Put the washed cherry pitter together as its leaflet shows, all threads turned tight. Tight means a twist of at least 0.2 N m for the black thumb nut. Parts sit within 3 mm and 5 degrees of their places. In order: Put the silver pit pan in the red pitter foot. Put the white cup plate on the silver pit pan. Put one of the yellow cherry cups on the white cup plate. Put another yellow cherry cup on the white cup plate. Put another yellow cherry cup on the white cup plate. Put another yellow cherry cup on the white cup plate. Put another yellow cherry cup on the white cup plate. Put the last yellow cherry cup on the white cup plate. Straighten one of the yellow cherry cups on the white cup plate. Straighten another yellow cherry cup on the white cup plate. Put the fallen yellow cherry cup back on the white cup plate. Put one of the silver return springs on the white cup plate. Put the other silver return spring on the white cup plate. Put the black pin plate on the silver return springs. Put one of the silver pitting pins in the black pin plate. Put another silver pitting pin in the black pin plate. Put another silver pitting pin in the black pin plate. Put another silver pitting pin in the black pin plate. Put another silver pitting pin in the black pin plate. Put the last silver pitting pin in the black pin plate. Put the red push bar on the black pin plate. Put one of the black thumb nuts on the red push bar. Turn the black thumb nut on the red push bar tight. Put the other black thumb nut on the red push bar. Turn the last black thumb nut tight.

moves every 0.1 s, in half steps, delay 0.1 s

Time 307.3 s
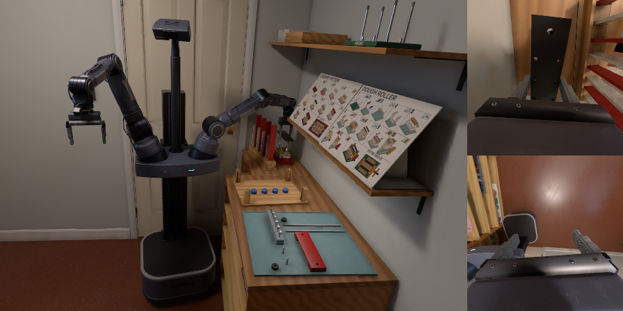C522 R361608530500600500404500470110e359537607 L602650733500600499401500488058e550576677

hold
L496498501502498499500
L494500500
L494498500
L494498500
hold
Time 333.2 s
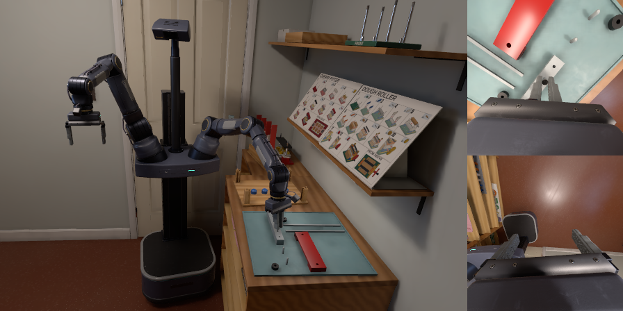C522 R361608530500600500404500470110e358537607 L562680505510599486420500440012e531594582

L500422506
L500400513
L502396531
L502414556
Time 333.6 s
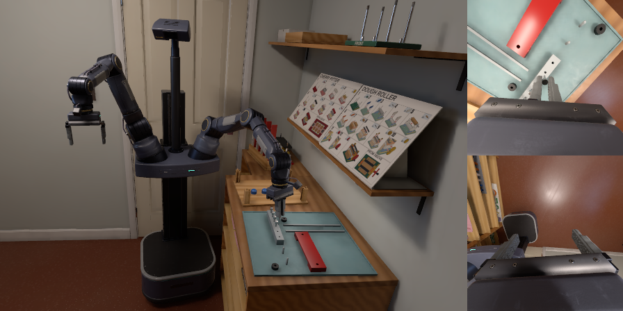C522 R361608530500600500404500470110e358537607 L563661508511598486420500440012e531581587

L503432587
L503444613
L504450627
L505452631e502424609
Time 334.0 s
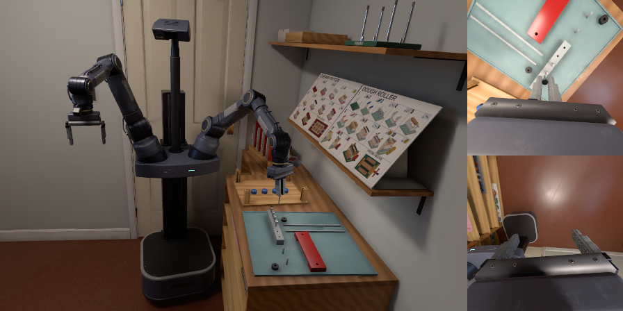C522 R361608530500600500404500470110e358537607 L564648529511598486420500440012e532562606

L506452633
L503452632
L503452632
L504452633
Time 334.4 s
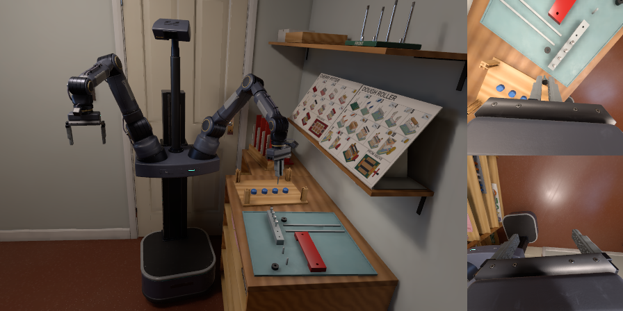C522 R361608530500600500404500470110e358537607 L565638556511598486420500440012e528548629

L506452635
L505454629
L505454629
L505452631
